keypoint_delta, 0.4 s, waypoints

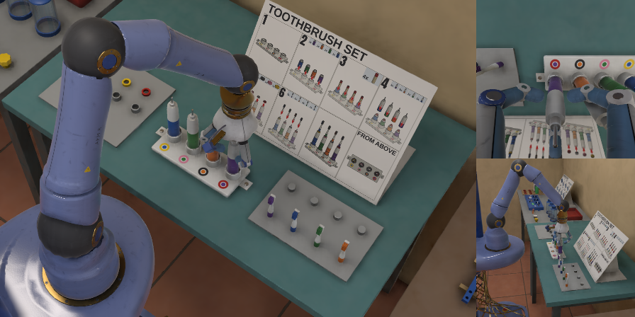R 37 1240 875, -1 100 0, -41 0 91, 37, tips 0 -27 132, 23 14 132, -23 13 133. Base. Camera 2186, 3 82 57, 100 -4 0

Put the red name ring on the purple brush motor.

R499438501502500496499500504t500500500i500500500m500500500 B500500500
